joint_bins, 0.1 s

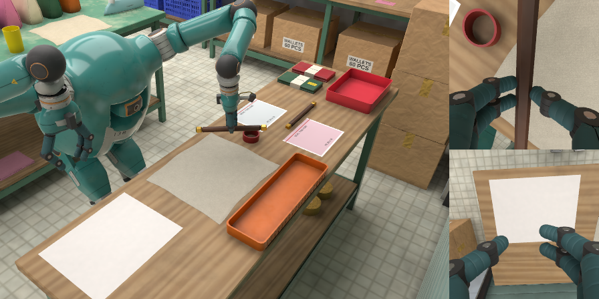R joints 170 105 -106 103 115 -114 -56, 412 -401 288, 1 0 -100, 0 100 0, 34, tips 0 -26 146, 12 25 147, -12 25 147. L joints 144 65 -103 112 -71 82 15, 474 157 110, 1 14 -99, 57 -82 -11, 12, tips 0 15 144, 12 -15 146, -12 -15 146. Torso joints 327. Base. Camera 1108 -788 867, -46 66 -60, 81 59 3

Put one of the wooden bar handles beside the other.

128 128 128 128 128 128 128 71 128 128 128 128 128 128 128 128 128 130 139 122 129 125 131 131 0 128 128 128 128 128 128 128 128 128 129 128 128 128
